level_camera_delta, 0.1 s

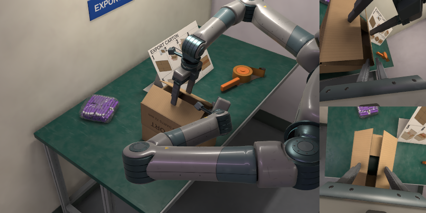R 92 935 1180, -13 98 12, 66 -1 75, 91. L 219 947 1118, 5 48 87, 40 -81 43, 22. Base. Camera 1204, 0 64 77, 100 0 0

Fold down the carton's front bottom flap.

R498509500500499501499 L504483471492512492500 B500500500
